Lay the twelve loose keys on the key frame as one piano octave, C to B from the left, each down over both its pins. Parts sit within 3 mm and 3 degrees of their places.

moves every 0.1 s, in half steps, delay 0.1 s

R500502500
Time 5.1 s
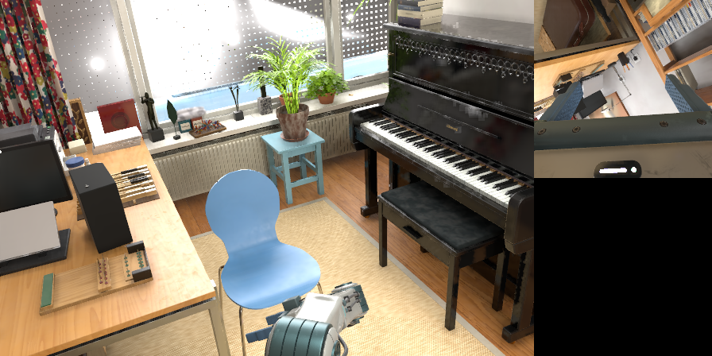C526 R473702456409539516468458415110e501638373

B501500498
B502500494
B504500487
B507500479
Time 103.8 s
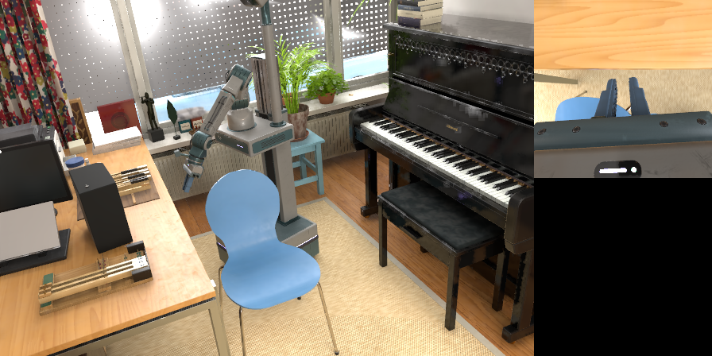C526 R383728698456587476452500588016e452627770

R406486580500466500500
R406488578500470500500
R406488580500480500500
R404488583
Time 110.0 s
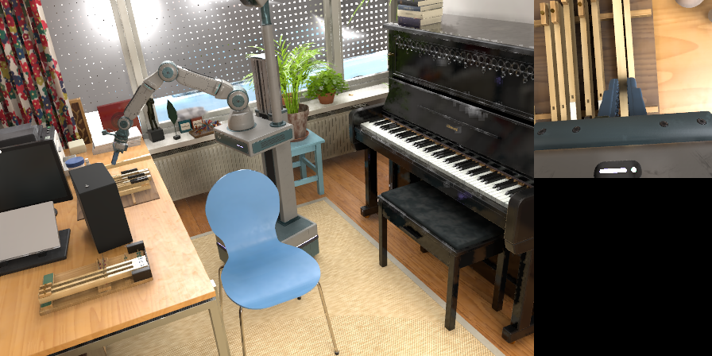C526 R269734809454587482464500593010e359628838

R597462425498496499500
R597466425
R595468425501496498500
R596470423501494498500
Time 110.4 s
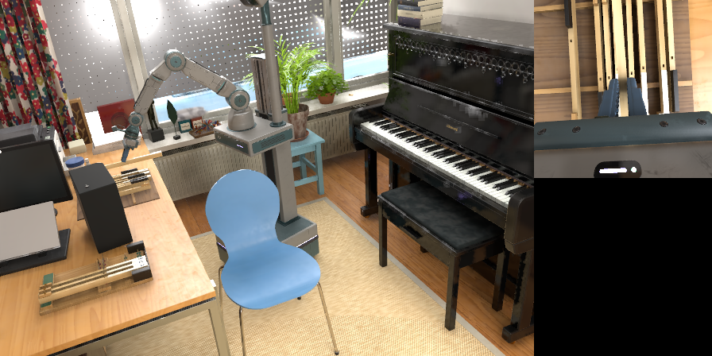C526 R290726793455587480462501592010e372613828

R596472423500492500500
R596474423500492500500
R596476421500490500500
R597480419501488498500
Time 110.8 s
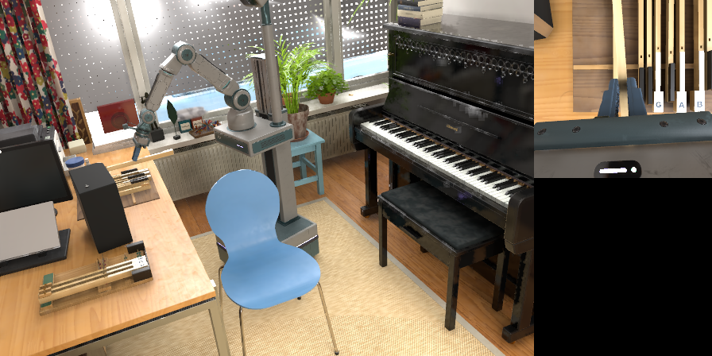C526 R310719776456587478456501590010e387604817

R595484418501486498500
R595488418500484500500
R598492417500480500500
R597498415500476500500
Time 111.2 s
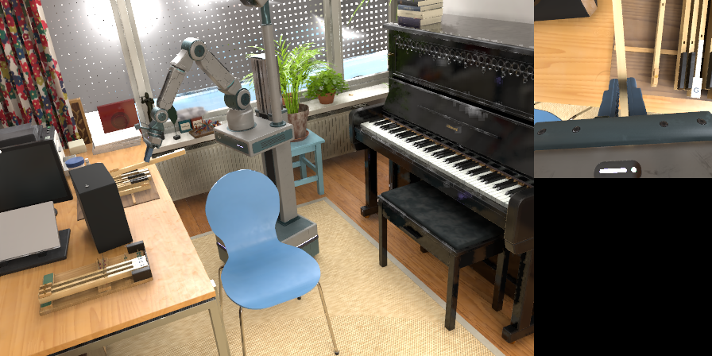C526 R331715758459587473446501584010e402599809

R595504414500476500500
R593510411500476500500
R592510411500480500500
R588508409
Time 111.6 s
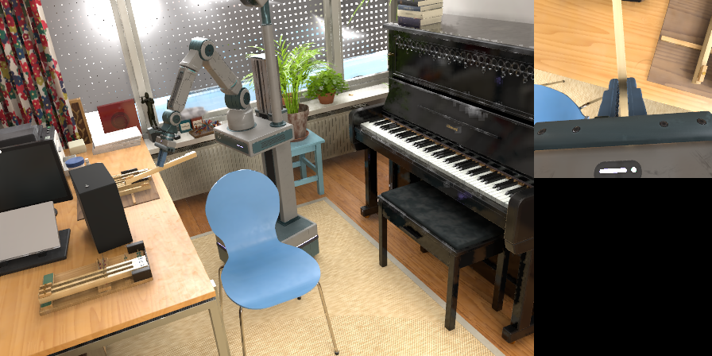C526 R352716739464587467432500574010e413599802

R586508409500502500500
R583514410500518500500
R581518411500532500500
R580526413500538500500
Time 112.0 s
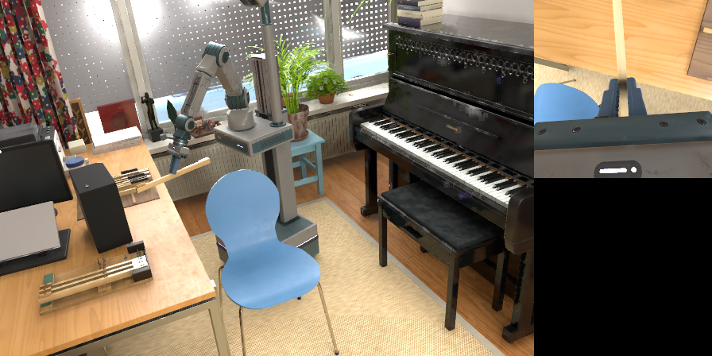C526 R370718719462587469437500578010e430605788

R580532413499538502500
R578540414499532502500
R575546415499526502500
R568552412500518500500
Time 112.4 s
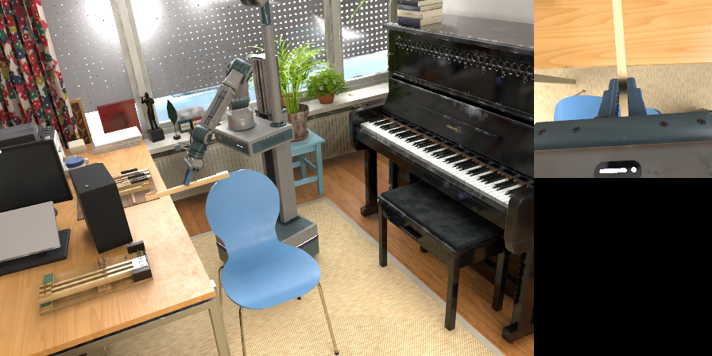C526 R387725700455587480460500592010e456624772

R559552411500510500500
R547546422500504500500
R533538436
R520526454498500499500
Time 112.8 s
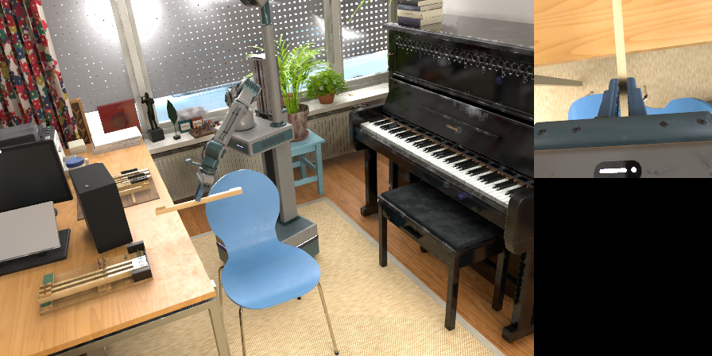C526 R400736682453587484467499594010e463645763

R511516472
R505508487
hold
hold
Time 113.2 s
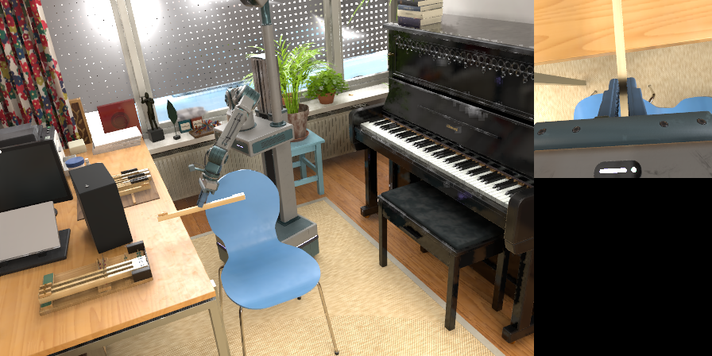C526 R402739677454587484467500594010e461652760

hold
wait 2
B502500500
B507500500
B516500501
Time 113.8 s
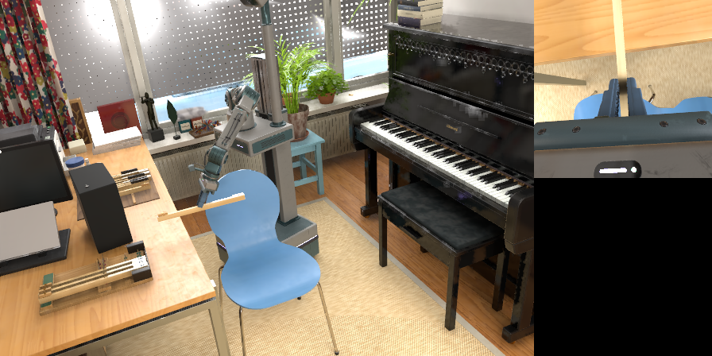C526 R402739677454587484467500594010e461652760

B524500501
B532500501
B540500502
B547500503
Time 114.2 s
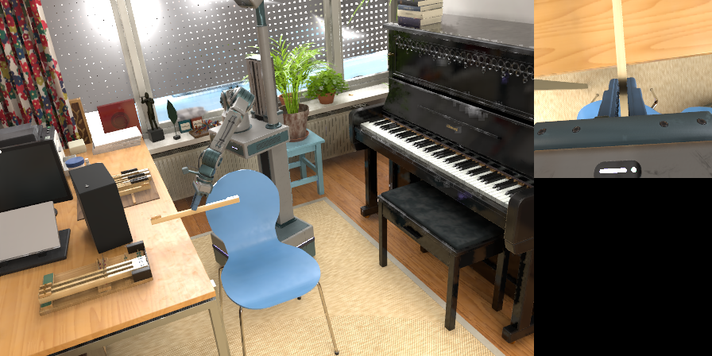C526 R395739671454587484466500594010e453652754

B553500503
B558500503
B562500503
B566500503
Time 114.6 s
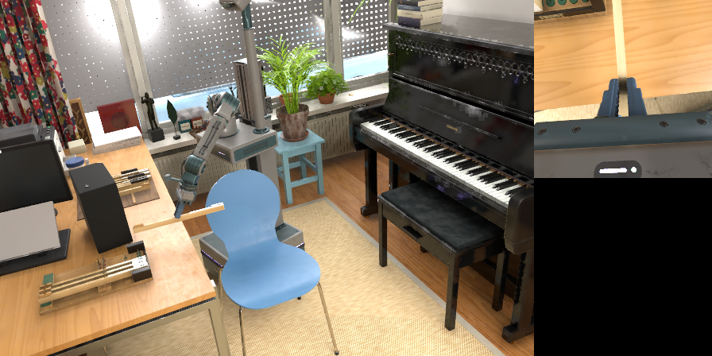C526 R378739657454587483466500594010e436652741

B569500504
B570500504
B571501504
B571501504
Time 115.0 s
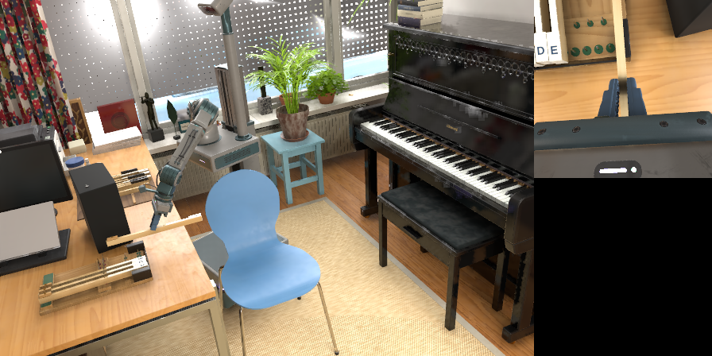C526 R357739638454587483465500594010e414652722

B569500503
B566500501
B563500502
B560500503
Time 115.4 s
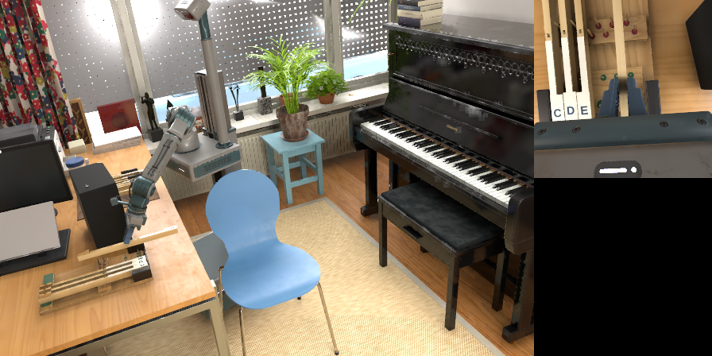C526 R336739618454587482464500593010e392652703

B554500503
B548500503
B541500502
B535500502
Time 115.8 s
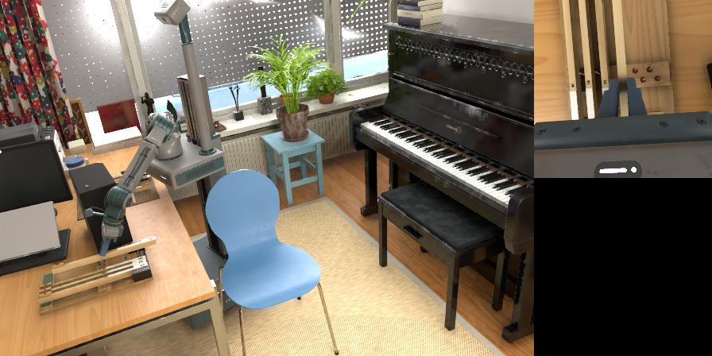C526 R319739602454587482463500593010e375652688

B527500501
B519500501
B510500500
hold
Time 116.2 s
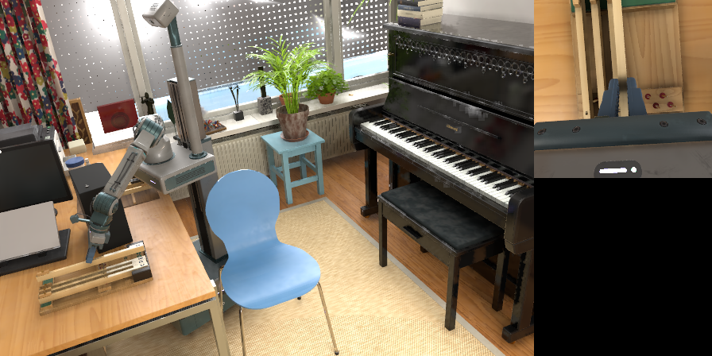C526 R310739594454587482463500593010e366652680

hold
hold
hold
hold
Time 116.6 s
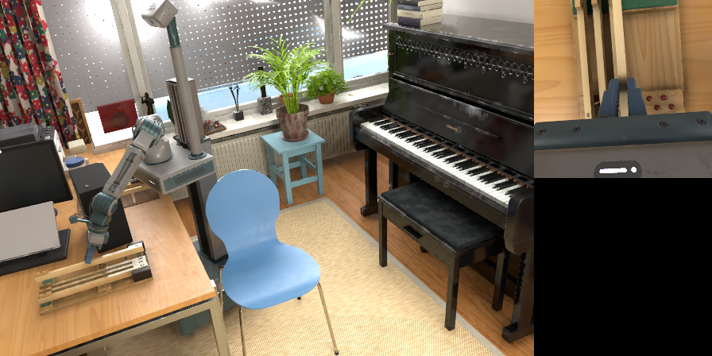C526 R310739594454587482463500593010e365652679

R499506502
R500510504
R500512506
R500512504
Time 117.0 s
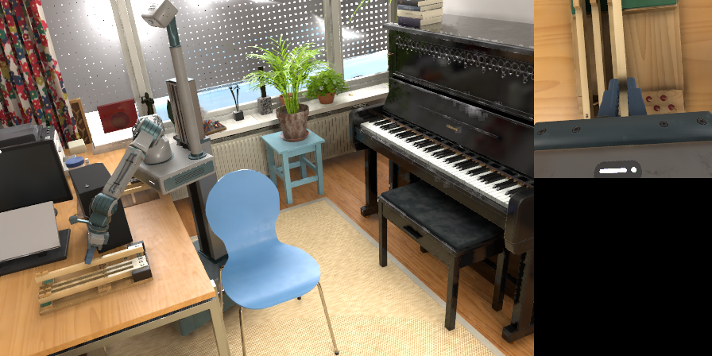C526 R309740594454587482463500593010e365652679

R499512504
R499512502
R500512500
R500514500
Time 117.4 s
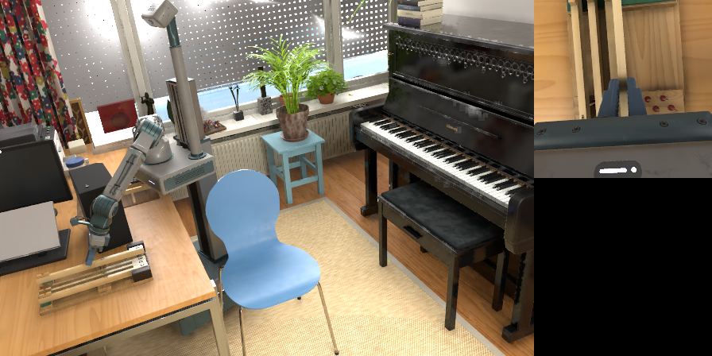C526 R309742595454587482463500593010e365653679

R502514501
R502512501
R500512500
R500514500
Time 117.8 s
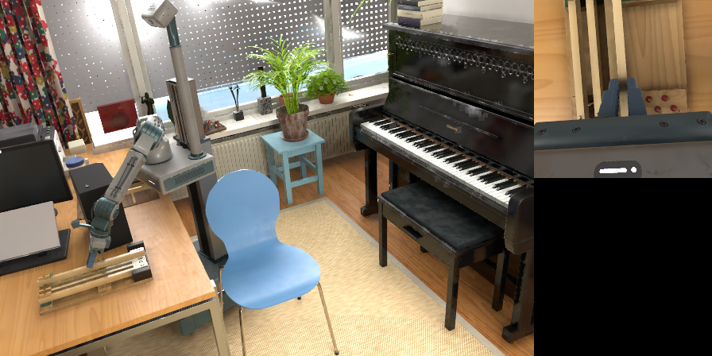C526 R310744595454587482463500593010e366655679

R500514500500502500500
R500512500
R500510500
R500510500
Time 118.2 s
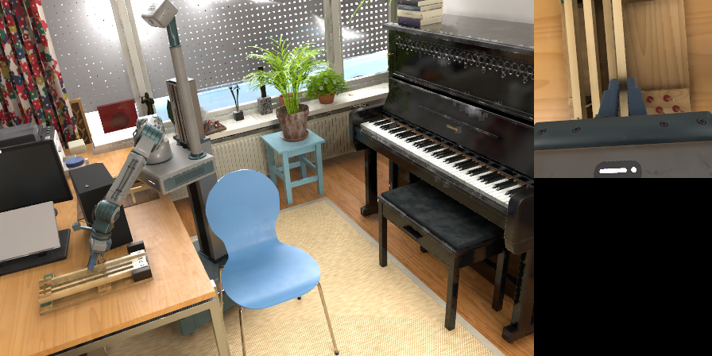C526 R310747595454587482464500593010e365657678

R500510500
R500510500
hold
hold
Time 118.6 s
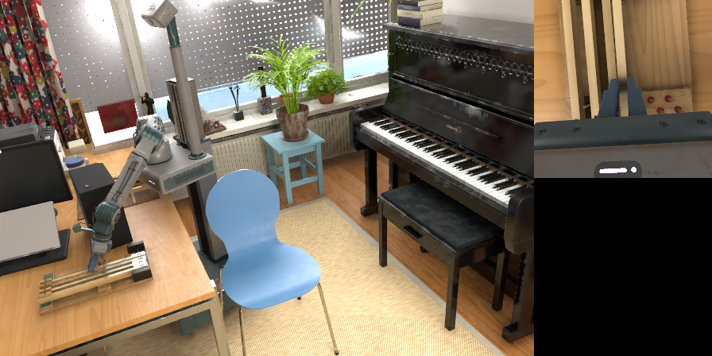C526 R310749595454587482464500593010e365658678

hold
R500502500500500500510
R500502500500500500506
hold
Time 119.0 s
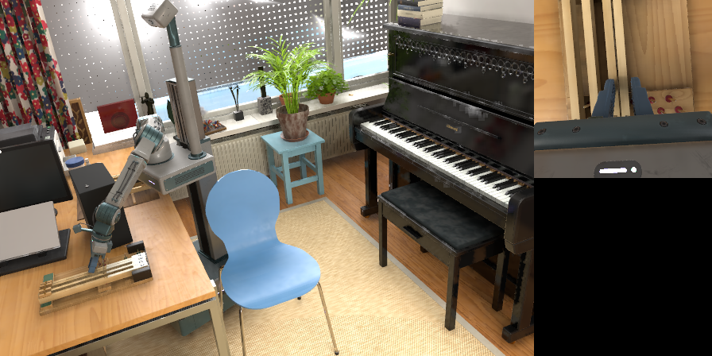C526 R310749595454587482463500593020e365658678

R497502501
R497496501
R498488499
R502470501
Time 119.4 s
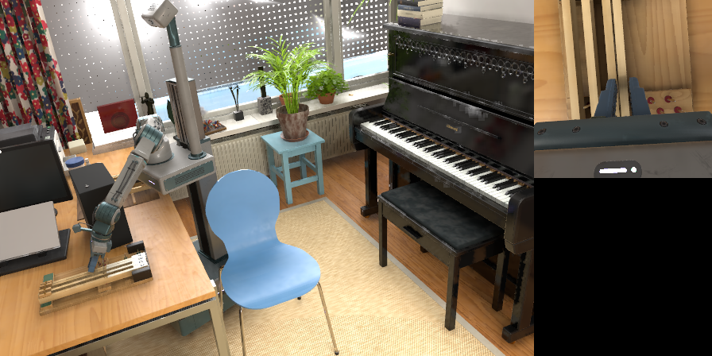C526 R309748595454587482463500593016e365658678

R506450502
R511438506
R517438511
R521450508
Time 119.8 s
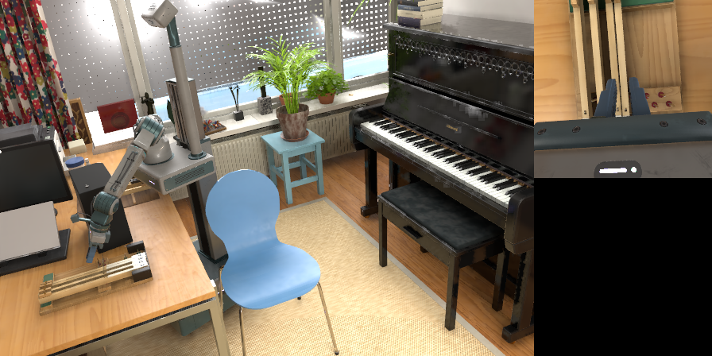C526 R311737595454587482463500593016e366651680

R517468506
R507484503
R501494503
hold
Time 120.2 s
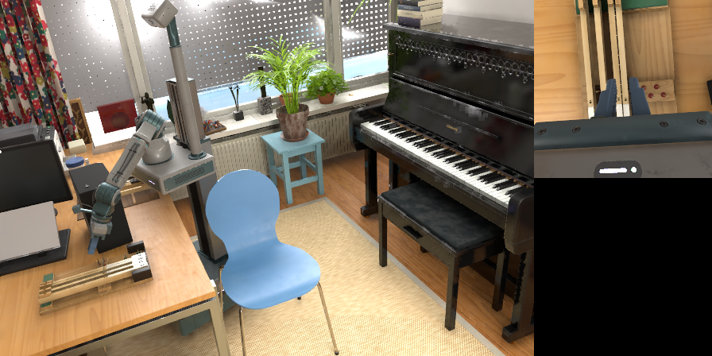C526 R314730596454587482463500593016e369645683

R500502500
hold
B498500500
B493500500
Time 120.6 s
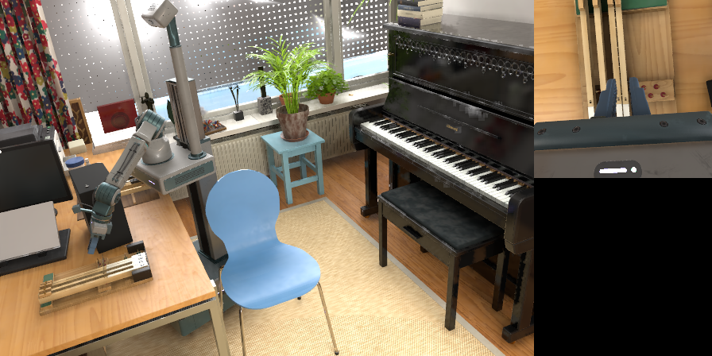C526 R314730596454587482463500593016e369645683

B484500500
B475500499
B467500498
B460500498
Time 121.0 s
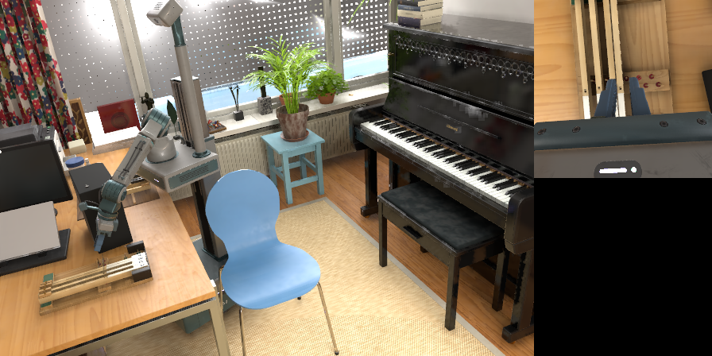C526 R320730602454587482464500593016e374645687

B454500497
B448500497
B442500496
B437500496
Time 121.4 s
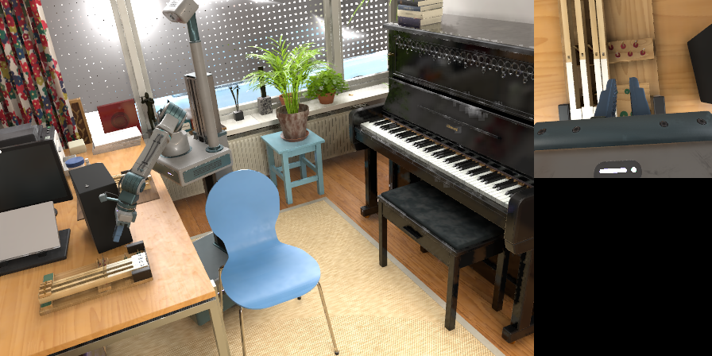C526 R335730615454587483464500593016e388645699

B434500496
B431500496
B430501495
B429501495
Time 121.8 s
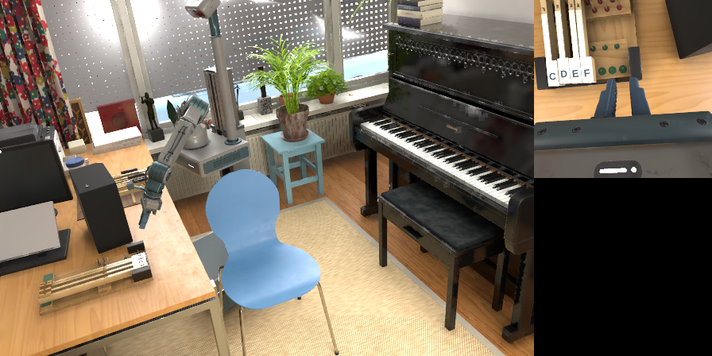C526 R355730634454587483465500594016e409645717

B430500497
B431500499
B433500497
B437500496
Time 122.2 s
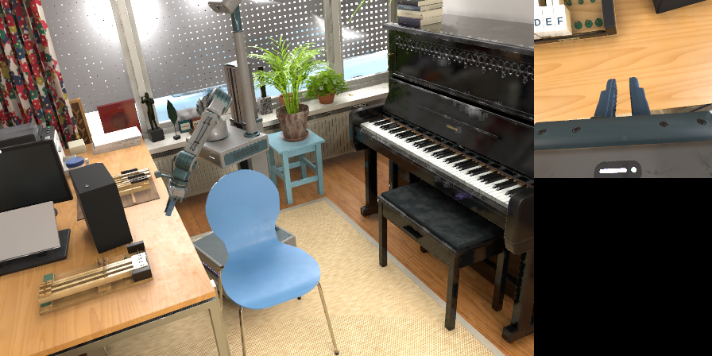C526 R377730654454587484466500594016e432645736

B442500496
B447500497
B453500497
B460500497
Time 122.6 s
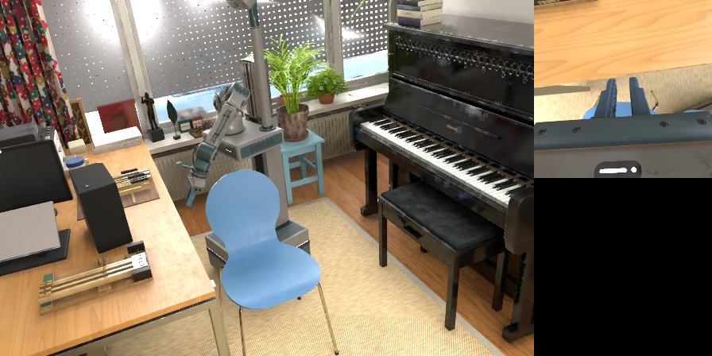C526 R394730670453587484467500594016e451645752

B467500498
B474500498
B483500499
B492500500
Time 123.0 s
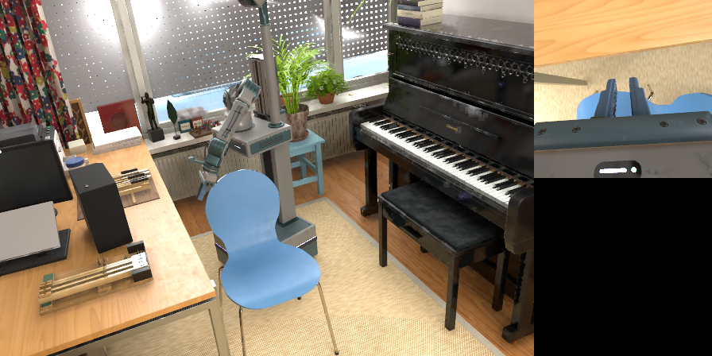C526 R404730678453587484468500595016e462645762

hold
hold
hold
R499502502 B500500500
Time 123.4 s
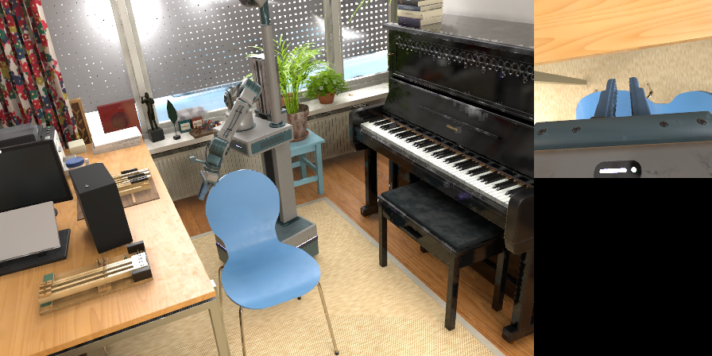C526 R404730679453587484468500595016e463645763

R493500508
R483498517
R467496530
R451494545500498500500
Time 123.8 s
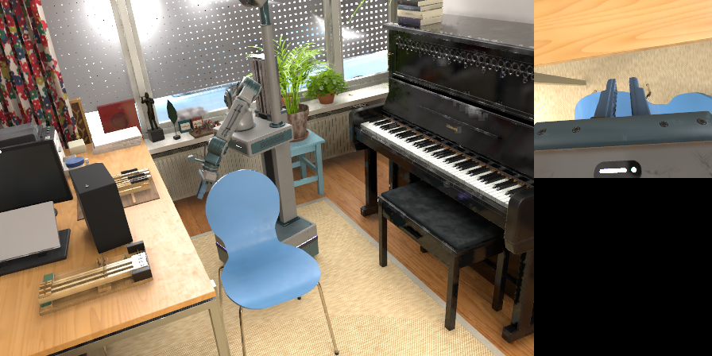C526 R402730681453587484468500595016e463643763

R432490560500490500500
R418490569501482498496
R410490573501472498500
R407492570501464498500
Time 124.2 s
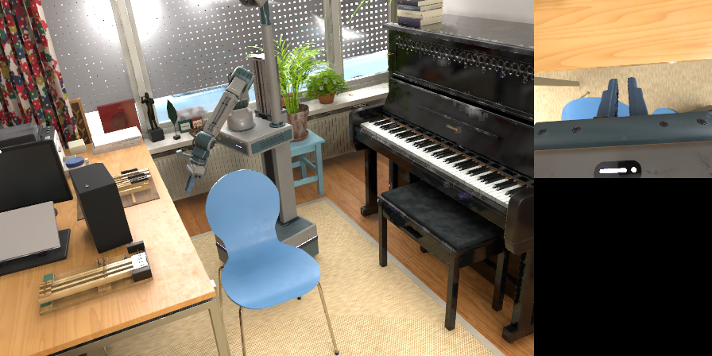C526 R386727695456587480459500591012e457632767

R407492570501460498497
R407492572501462498496
R407494572501468498500
R407494572503478499500
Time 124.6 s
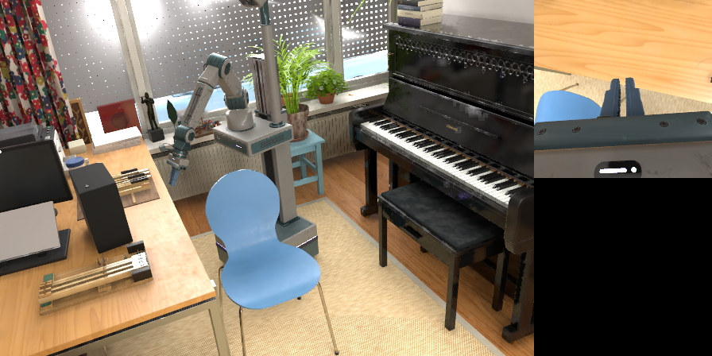C526 R366725710464588469435500576007e432615777

R406494573
R403494575501504498493
R403494576501514496500
R403494576503522497500
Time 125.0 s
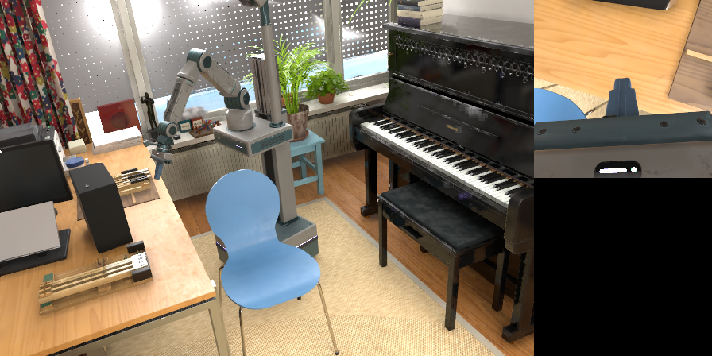C526 R345724726466589469432500574000e410609788

R403494576503526499500
R403498576501528498500
R401504576501526498500
R401512576501522498500
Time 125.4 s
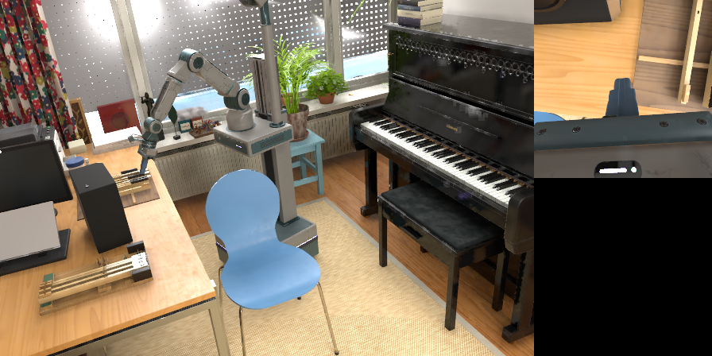C526 R327722741462589476446500584000e400610794

R403518575500518500500
R403522575500516500500
R406530573500512500500
R407536570500508500500
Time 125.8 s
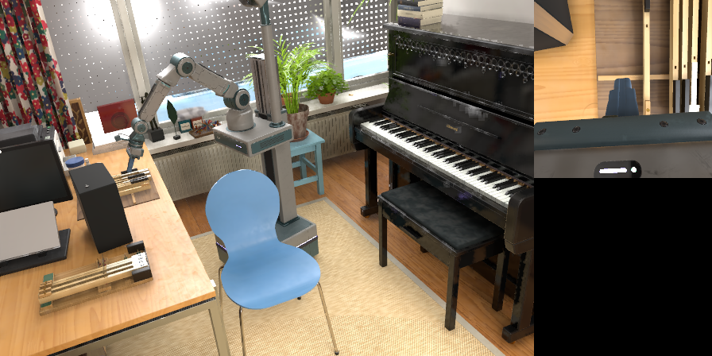C526 R305726757460590481458500591000e387614799

R411546567500506500500
R419554561
R440558546
R458556531
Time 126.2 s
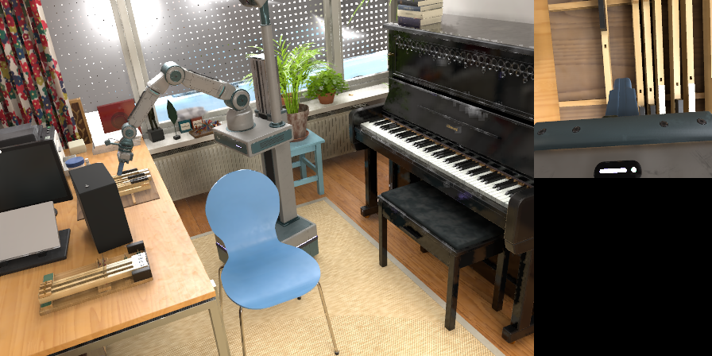C526 R285737773460590484463500593000e371624807

R479544516
R492530505
R497516501
hold
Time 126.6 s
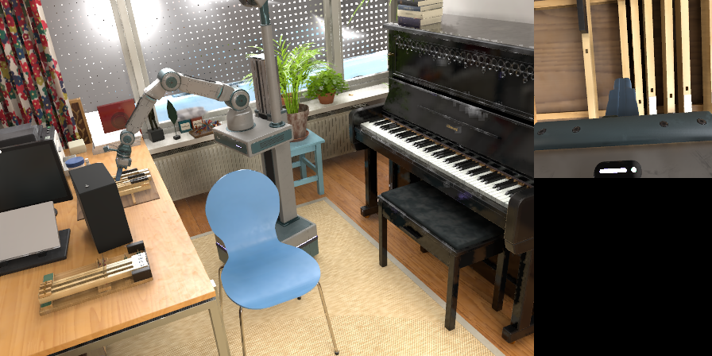C526 R281745776460590483463500593000e365632810

hold
hold
R501510503500502500500
R500520504
R500530504
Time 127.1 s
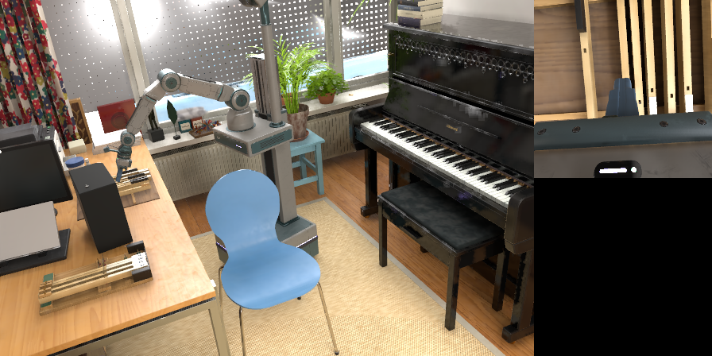C526 R281746776460590484463500593000e364633809

R498532506
R499530504
R499524502
hold
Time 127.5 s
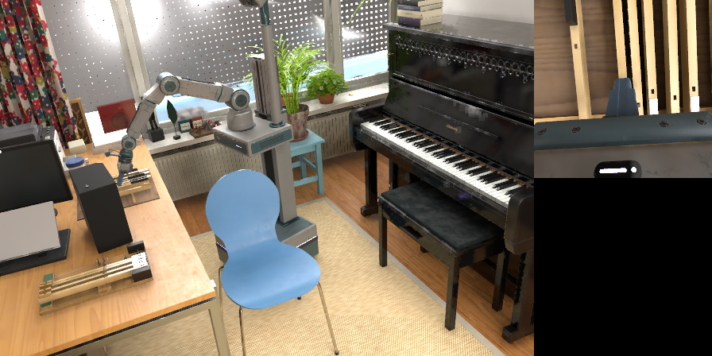C526 R280752777460590484463500593000e362637809

R502506501
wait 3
R500504500
R500506500
hold
R500508500
R498508499
R494508498
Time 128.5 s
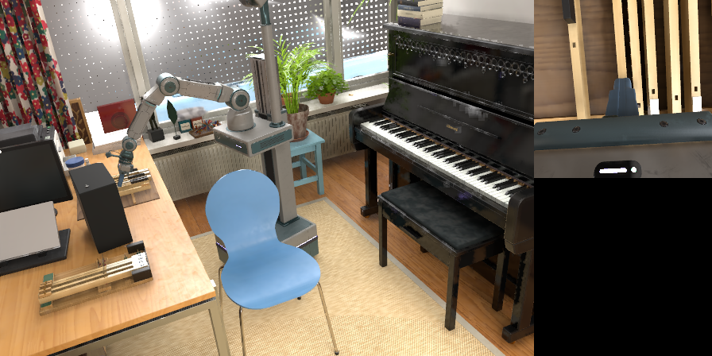C526 R280753777459590484463500593000e362638809

R487506495500502500500
R481506493
R478506491
R478506491
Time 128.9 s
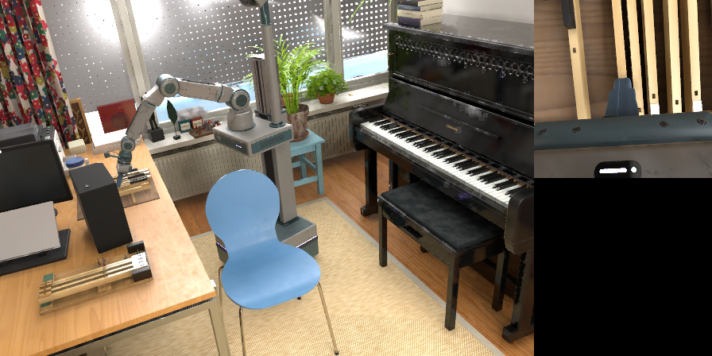C526 R278753777459590484464500593000e361639809

R478506491
R479506492
R483506494
R489506496
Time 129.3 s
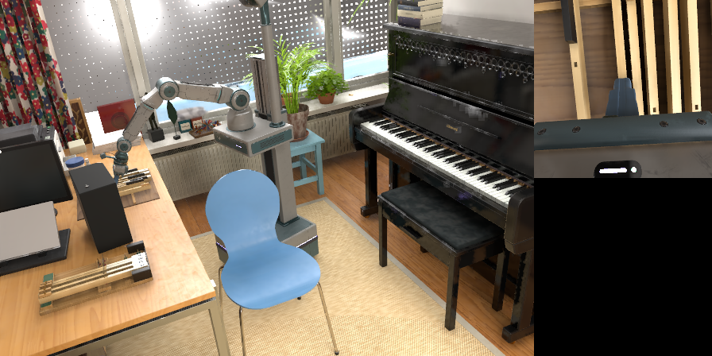C526 R274753775459590484464500593000e360643808

hold
hold
R498500499500500500510
R498490499500500500512
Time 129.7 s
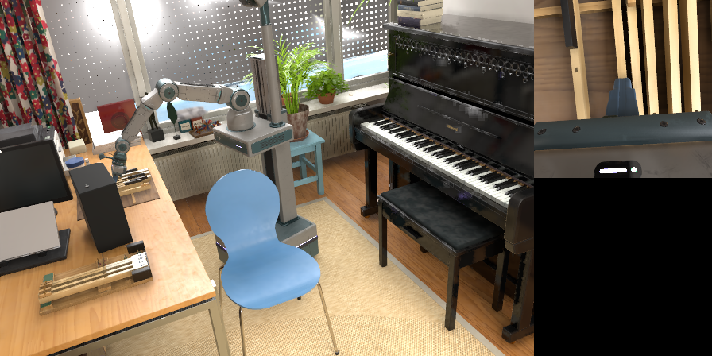C526 R273753774459590484464500593000e360644808

R499474497
R499464497500498500504
R500470500
R500480500
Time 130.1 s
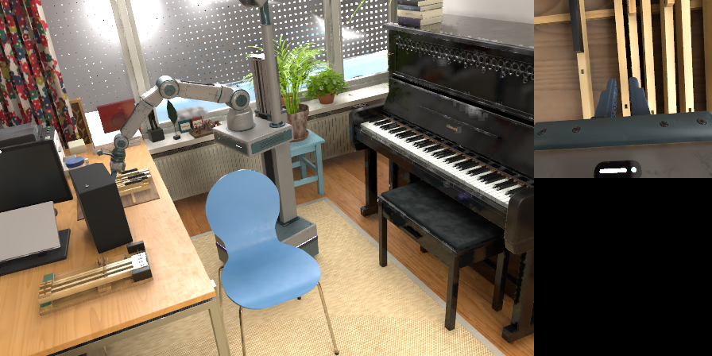C526 R272747774460590484464500593016e361641808

R500492500
R498498499499500502500
hold
hold
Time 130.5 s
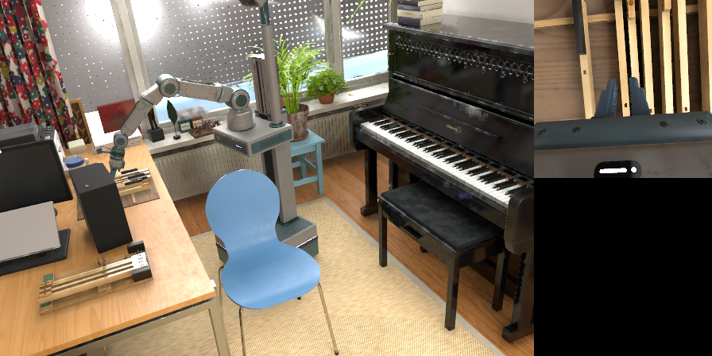C526 R272745774459590484463500593016e361639809

R507502503501500498500
R517502506501500496500
R534502513503500493500
R547502518506500489500
